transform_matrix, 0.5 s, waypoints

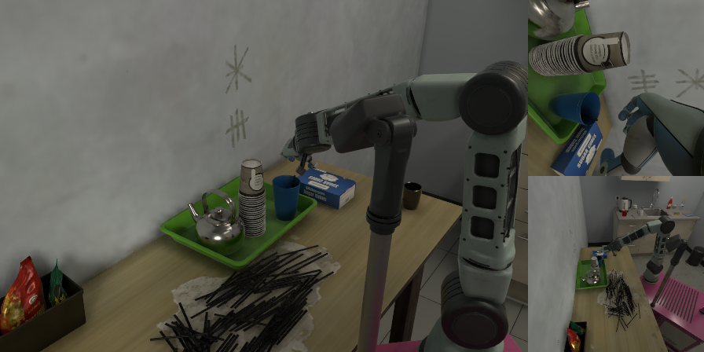R 709 219 210, 42 -47 -78, 74 67 -1, 30, tips 13 10 91, 13 69 91, 6 36 62, -8 33 55, -18 33 50. Camera -521 488 852, 87 -12 -48, -13 -99 0
matrix: -0.530 0.739 0.416 0.709 0.569 0.674 -0.472 0.219 -0.629 -0.013 -0.777 0.210; gripper: 0.030; thumb: 0.013 0.010 0.091; index: 0.013 0.069 0.091; middle: 0.006 0.036 0.062; ring: -0.008 0.033 0.055; little: -0.018 0.033 0.050

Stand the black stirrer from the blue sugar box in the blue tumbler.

done
